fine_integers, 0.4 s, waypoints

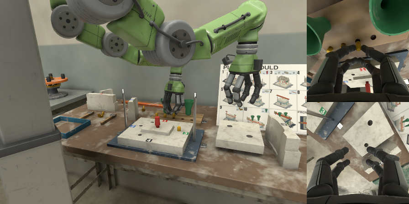R 474 -237 184, 0 0 -100, 98 -18 0, 43, tips 18 -30 147, 18 30 146, -18 29 147, -18 -29 147. L 469 96 57, -20 -5 -98, 23 -97 0, 10, tips 18 14 147, 18 -12 147, -18 -6 146, -18 6 146. Base. Camera -123 -538 371, 58 76 -29, 79 -61 -4
47378,-23747,18356,-24132,-20098,-1,4306,1842,-2953,14672,1842,2953,14648,-1842,2915,14662,-1842,-2948,14679,46891,9607,5712,30790,3626,-3244,972,1842,1400,14655,1842,-1172,14653,-1842,-620,14598,-1842,621,14598,0,0,0

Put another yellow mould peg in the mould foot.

47346,-23744,18363,-24133,-20100,-7,4281,1842,-2961,14670,1842,2963,14642,-1842,2923,14656,-1842,-2934,14671,45381,9189,7558,31291,-3248,-3278,0,1842,994,14536,1842,-668,14449,-1842,-237,14418,-1842,238,14418,10,-2,1
